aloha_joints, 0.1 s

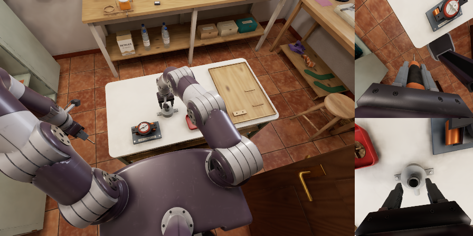R joints -14 82 10 53 0 36 13, 545 -73 93, -1 -1 -100, -1 100 -1, 60. L joints 27 40 -12 135 -1 17 113, 349 335 310, 0 1 -100, -66 -75 -1, 30. Torso joints 934. Base. Head -13 63. Camera 5 -13 970, 44 -11 -89, -23 -97 0
[0.466, 0.699, -0.215, 2.358, -0.014, 0.292, 1.970, 0.32, -0.236, 1.431, 0.178, 0.920, -0.008, 0.621, 0.233, 0.64, 0.934, 0.000, 0.000, 0.000, -0.235, 1.098]

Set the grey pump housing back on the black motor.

[0.467, 0.698, -0.215, 2.359, -0.014, 0.292, 1.970, 0.00, -0.237, 1.530, 0.157, 0.837, -0.008, 0.622, 0.233, 0.64, 0.934, 0.000, 0.000, 0.000, -0.235, 1.097]
